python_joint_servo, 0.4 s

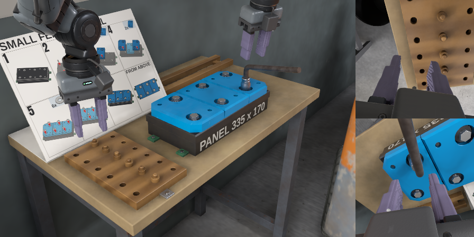R joints -20 33 -74 119 73 -68 -157, 107 -137 174, 16 -5 -99, 31 95 0, 40. L joints -20 48 -25 105 -48 -50 66, 205 315 112, 0 0 -100, -34 -94 0, 40. Torso joints 727. Base. Camera -400 700 511, 60 -64 -48, -74 -68 -1
right.servo_j([-0.349, 0.568, -1.293, 2.073, 1.274, -1.193, -2.746])
right.gripper.move(0.040)
left.servo_j([-0.356, 0.829, -0.442, 1.828, -0.834, -0.875, 1.155])
left.gripper.move(0.040)
torso.move(0.727)
base.move(0.000, 0.000, 0.000)

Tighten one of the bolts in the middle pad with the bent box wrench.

right.servo_j([-0.391, 0.571, -1.197, 1.980, 0.932, -1.139, -2.559])
